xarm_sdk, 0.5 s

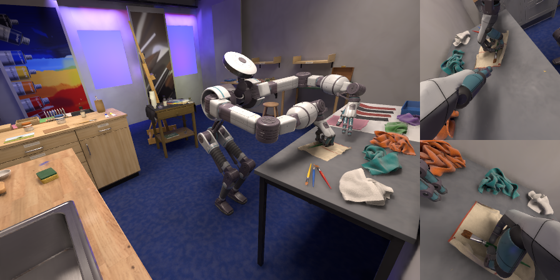R 691 182 809, -19 9 -98, 92 -32 -21, 0, tips 24 43 133, 27 70 135, 9 54 81. L 730 458 864, -8 23 -97, -34 91 24, 35, tips 73 -128 92, 38 -177 119, 6 -189 126. Base. Camera 1107 -1068 1407, -72 57 -41, 65 76 -8
right.set_servo_cartesian([691.1, 182.2, 808.6, -167.7, -1.3, 70.3])
right.set_gripper_position(0)
right.move_thumb(23.7, 42.9, 133.3)
right.move_index(27.1, 70.2, 135.3)
right.move_middle(8.5, 54.2, 81.2)
left.set_servo_cartesian([730.0, 458.3, 864.3, 166.0, 0.3, -159.8])
left.set_gripper_position(250)
left.move_thumb(72.9, -127.9, 91.9)
left.move_index(37.8, -177.0, 119.3)
left.move_middle(6.1, -189.5, 125.7)
base.move(0.0, 0.0, 0.0)

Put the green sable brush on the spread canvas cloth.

right.set_servo_cartesian([691.1, 182.2, 808.7, -167.7, -1.3, 70.3])
right.set_gripper_position(64)
right.move_thumb(24.1, 37.0, 133.2)
right.move_index(26.4, 79.4, 135.2)
right.move_middle(8.5, 54.1, 92.4)
left.set_gripper_position(247)
left.move_thumb(72.6, -128.0, 91.9)
left.move_index(37.7, -176.7, 120.3)
left.move_middle(6.1, -189.3, 125.9)
